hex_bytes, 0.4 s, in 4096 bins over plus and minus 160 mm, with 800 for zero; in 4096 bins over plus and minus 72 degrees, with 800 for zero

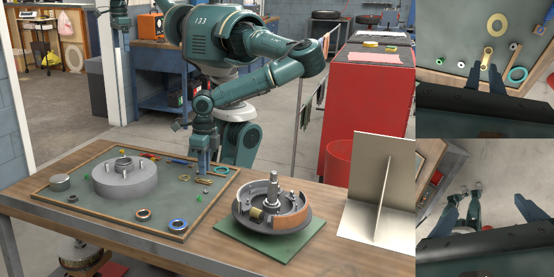R -358 256 1598, 0 100 0, -51 0 86, 110. L -12 525 1015, 0 100 -1, 37 0 93, 18. Base. Camera 1444, 0 39 92, 100 0 0

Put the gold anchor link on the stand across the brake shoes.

80080080080080080000083082184D8027FD841D70800800800
